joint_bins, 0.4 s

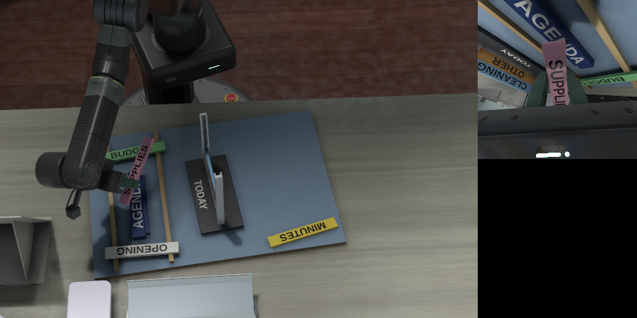R joints 35 61 46 26 104 11, 543 -296 97, -16 63 -76, -76 -57 -32, 26. Torso joints 372. Camera 1622 -437 1619, -55 21 -81, 37 93 -1

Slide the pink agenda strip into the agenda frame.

128 124 132 147 139 189 0 128
